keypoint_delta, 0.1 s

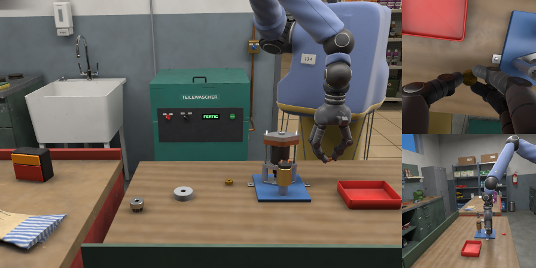R 406 479 1089, 0 100 1, -100 0 -2, 12, tips 0 -20 176, 15 14 178, -15 14 177. Base. Camera 578, -1 34 94, 100 2 0

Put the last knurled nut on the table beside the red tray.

R500540500488501496512501501t500522490i500481491m500484493 B500500500
